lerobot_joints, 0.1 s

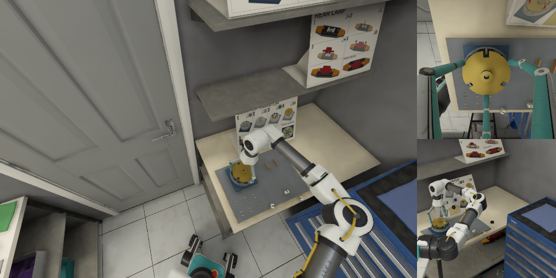R joints 114 23 -98 81 -77 90 -47, 593 -10 97, 0 -1 -100, 25 -97 1, 115, tips 0 -64 200, 55 32 200, -55 32 200. Torso joints 227. Base. Camera 186 23 919, 53 23 -82, 39 -92 0
{"j1.pos": 114.0, "j2.pos": 23.0, "j3.pos": -98.1, "j4.pos": 81.1, "j5.pos": -76.9, "j6.pos": 90.2, "j7.pos": -47.1, "grip.pos": 65, "thumb_x.pos": 0.0, "thumb_y.pos": -63.7, "thumb_z.pos": 199.5, "index_x.pos": 55.5, "index_y.pos": 31.6, "index_z.pos": 199.8, "middle_x.pos": -55.0, "middle_y.pos": 31.8, "middle_z.pos": 199.8, "t1.pos": 227.3, "forward.pos": 0.0, "left.pos": 0.0, "turn_left.pos": 0.0}

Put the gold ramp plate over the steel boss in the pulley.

{"j1.pos": 113.7, "j2.pos": 22.9, "j3.pos": -98.2, "j4.pos": 81.1, "j5.pos": -77.1, "j6.pos": 90.0, "j7.pos": -47.0, "grip.pos": 57, "thumb_x.pos": 0.0, "thumb_y.pos": -50.2, "thumb_z.pos": 199.7, "index_x.pos": 38.0, "index_y.pos": 20.2, "index_z.pos": 199.8, "middle_x.pos": -37.5, "middle_y.pos": 21.3, "middle_z.pos": 199.8, "t1.pos": 227.4, "forward.pos": 0.0, "left.pos": -0.1, "turn_left.pos": 0.0}
